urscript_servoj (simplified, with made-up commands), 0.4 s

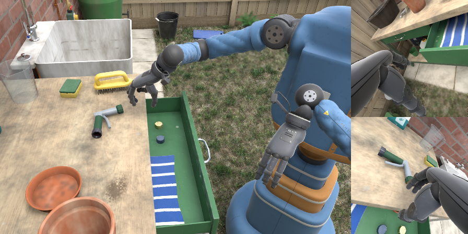R joints 14 62 6 114 30 -106 71, 441 -558 222, -1 0 -100, 43 -90 -1, 54, tips 17 12 124, 27 82 125, 6 82 125, -13 40 67. L joints 66 0 -73 111 25 -116 83, 426 -72 216, 0 0 -100, -100 0 0, 96, tips 17 13 122, 29 -106 123, 6 -107 125, -18 -107 121. Torso joints 337. Camera 1038 33 853, -61 -46 -64, -61 79 2
right: servoj([0.2491, 1.0802, 0.1031, 1.9838, 0.5291, -1.8486, 1.2334])
right: rq_move(112)
right: set_thumb([0.017, 0.012, 0.124])
right: set_index([0.027, 0.082, 0.125])
right: set_middle([0.006, 0.082, 0.125])
right: set_ring([-0.013, 0.040, 0.067])
left: servoj([1.1543, 0.0019, -1.2747, 1.9319, 0.4294, -2.0163, 1.4452])
left: rq_move(0)
left: set_thumb([0.017, 0.013, 0.122])
left: set_index([0.029, -0.106, 0.123])
left: set_middle([0.006, -0.107, 0.125])
left: set_ring([-0.018, -0.107, 0.121])
set_torso([0.337])

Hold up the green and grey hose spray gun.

right: servoj([0.5398, 1.0325, -0.1085, 1.7843, 0.4188, -1.9980, 1.3741])
right: set_thumb([0.017, 0.011, 0.124])
right: set_index([0.027, 0.081, 0.125])
right: set_ring([-0.013, 0.040, 0.066])
